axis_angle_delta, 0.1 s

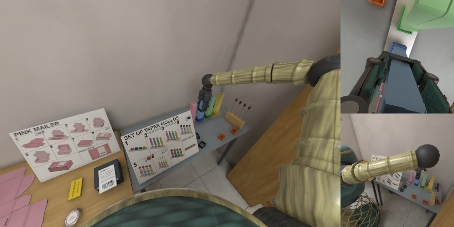R 790 -367 149, 0 -1 -100, -94 -33 0, 37. Base. Camera 133 -13 721, 73 -11 -67, -15 -99 0

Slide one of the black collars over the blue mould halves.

position: 0.1 0.0 -0.4; rotation: 0.31 -0.95 -0.05 0.1; gripper: 3.1
base: 0.0 0.0 0.0
